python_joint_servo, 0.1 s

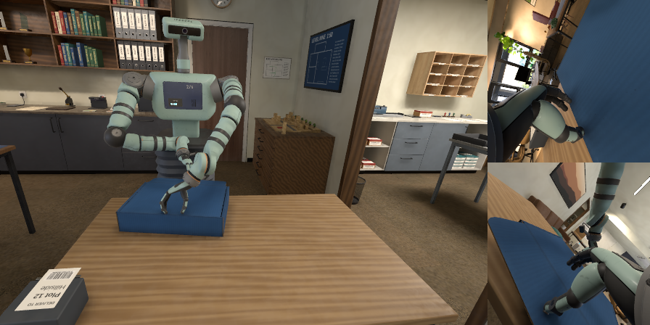R joints 48 18 -101 115 19 -117 140, 292 38 107, 39 10 -92, 88 24 40, 72, tips 15 -5 104, 18 80 105, 4 80 105. L joints 83 19 -122 51 -3 29 56, 552 8 99, 30 -6 -95, 9 100 -3, 46, tips 12 -15 104, 20 -77 105, 4 -70 105. Torso joints 371. Base. Camera 1305 133 566, -93 14 -35, 13 99 5
right.servo_j([0.837, 0.312, -1.770, 1.999, 0.329, -2.047, 2.451])
right.gripper.move(0.072)
right.move_thumb(0.015, -0.005, 0.104)
right.move_index(0.018, 0.080, 0.105)
right.move_middle(0.004, 0.080, 0.105)
left.servo_j([1.449, 0.325, -2.130, 0.886, -0.047, 0.509, 0.980])
left.gripper.move(0.046)
left.move_thumb(0.012, -0.015, 0.104)
left.move_index(0.020, -0.077, 0.105)
left.move_middle(0.004, -0.070, 0.105)
torso.move(0.371)
base.move(0.000, 0.000, 0.000)

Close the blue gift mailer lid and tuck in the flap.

right.servo_j([0.875, 0.326, -1.786, 1.991, 0.319, -1.987, 2.442])
right.gripper.move(0.058)
right.move_thumb(0.012, -0.001, 0.105)
left.servo_j([1.417, 0.318, -2.128, 0.828, -0.050, 0.530, 0.970])
left.gripper.move(0.055)
left.move_thumb(0.014, -0.001, 0.105)
left.move_index(0.018, -0.068, 0.106)
